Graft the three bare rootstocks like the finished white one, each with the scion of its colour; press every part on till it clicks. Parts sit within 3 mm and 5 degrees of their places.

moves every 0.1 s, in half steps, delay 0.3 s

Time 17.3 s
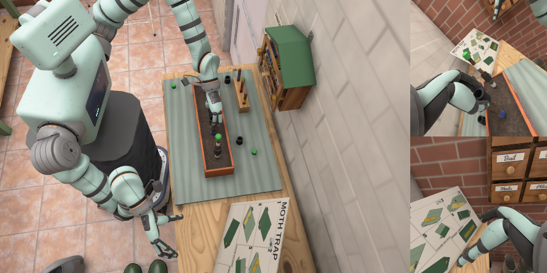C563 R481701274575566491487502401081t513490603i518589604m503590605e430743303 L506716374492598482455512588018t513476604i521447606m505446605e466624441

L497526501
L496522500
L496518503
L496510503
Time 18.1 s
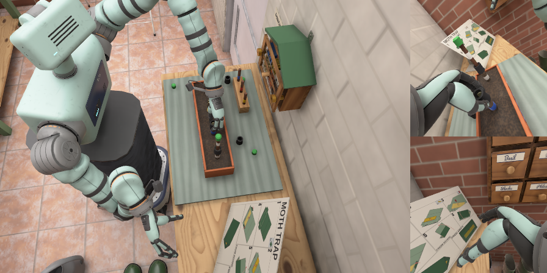C563 R481701275575566492487502401081t513490603i518589604m503590605e430743303 L506725374485598486454505589018t513476604i520446605m505445605e471631440

Lt500499500i500501500m500501500
Lt500501500i500499500m500499500
Lt500502500i500498500m500498500
Lt500502500i500497500m500498500
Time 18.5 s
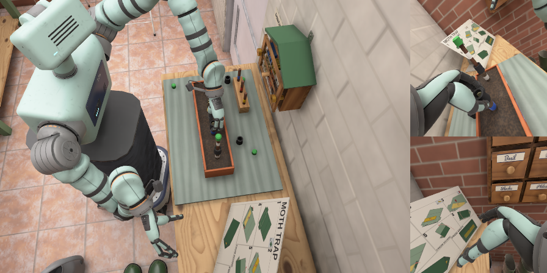C563 R481701275575566492487502401081t513490603i518589604m503590605e430743303 L506725374485598486454505589018t513476604i520446605m505445605e471631440

Lt500503500i500497500m500497500
Lt500503500i500496500m500496500
Lm500497500
Lt500502500
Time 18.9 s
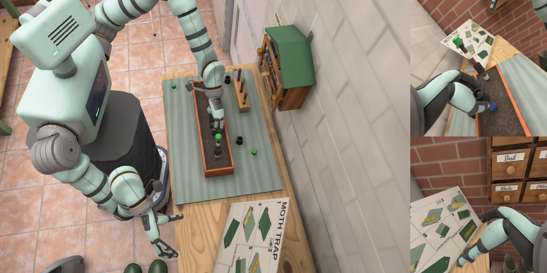C563 R481701275575566492487502401081t513490603i518589604m503590605e430743303 L506726374485598486454505589023t512479604i520443605m505443605e471631440

Li500499500
L497492501502500496500
L497482501506500492500
L495472502511500487500
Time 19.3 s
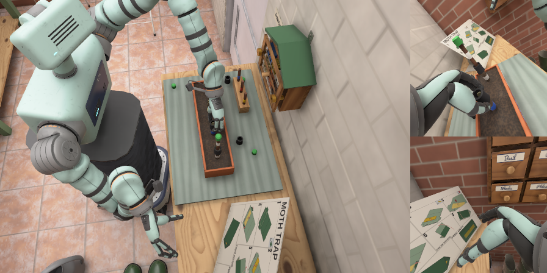C563 R481701275575566492487502401081t513490603i518589604m503590605e430743303 L506726374485598486454505589029t512481604i520440605m505439605e471631440

L492464503513500486500
L490466511513500486500
L485478522513500486500
L483490525509500491500
